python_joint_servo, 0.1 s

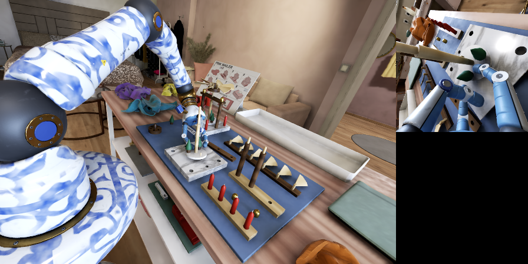R joints -38 57 -6 79 -33 86 -40, 489 108 69, -11 -81 -58, -2 59 -81, 45, tips 0 29 103, 26 17 150, -25 19 145. Torso joints 527. Base. Camera 129 -324 408, 54 70 -47, 82 -55 14
arm.servo_j([-0.660, 0.989, -0.103, 1.384, -0.579, 1.501, -0.691])
arm.gripper.move(0.045)
arm.move_thumb(0.000, 0.029, 0.103)
arm.move_index(0.026, 0.017, 0.150)
arm.move_middle(-0.025, 0.019, 0.145)
torso.move(0.527)
base.move(0.000, 0.000, 0.000)

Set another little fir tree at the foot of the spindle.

arm.servo_j([-0.670, 0.979, -0.100, 1.359, -0.574, 1.536, -0.701])
arm.gripper.move(0.051)
arm.move_thumb(0.000, 0.029, 0.102)
arm.move_index(0.032, 0.023, 0.151)
arm.move_middle(-0.026, 0.019, 0.145)
